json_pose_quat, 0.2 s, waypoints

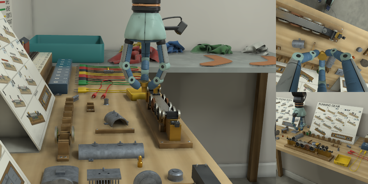R 417 219 127, -1 -1 -100, -6 100 -1, 19, tips 0 -17 146, 16 10 146, -15 9 146. Base. Camera 340 1053 304, 10 -97 -23, -99 -11 3
{"arm": {"position": [0.417, 0.219, 0.127], "rotation": [0.003, 0.032, -0.999, 0.003], "gripper": 0.019, "thumb": [0.000, -0.017, 0.146], "index": [0.016, 0.010, 0.146], "middle": [-0.015, 0.009, 0.146]}, "base": [0.000, 0.000, 0.000]}

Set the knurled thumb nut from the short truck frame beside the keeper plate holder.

{"arm": {"position": [0.426, 0.223, 0.072], "rotation": [0.000, -0.090, -0.996, 0.000], "gripper": 0.005, "thumb": [0.000, -0.008, 0.142], "index": [0.005, 0.003, 0.141], "middle": [-0.004, 0.003, 0.141]}, "base": [0.001, 0.000, 0.000]}
